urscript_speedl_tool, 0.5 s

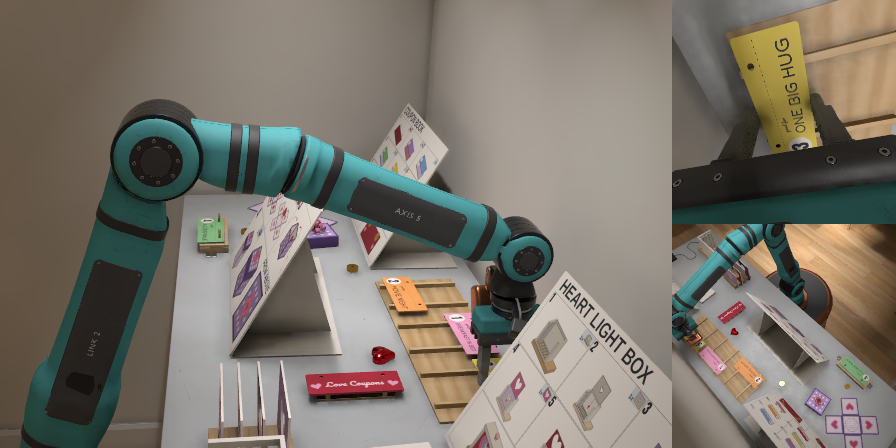R 292 703 1166, 0 100 0, -99 0 -15, 57. Base. Camera 727, 1 36 93, 100 -3 0

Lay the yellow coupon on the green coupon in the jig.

speedl(in_tool([-0.006, 0.003, -0.060, 0.00, 0.00, 0.00]), a=5)
rq_move(151)
set_base([0.000, 0.000, 0.000])
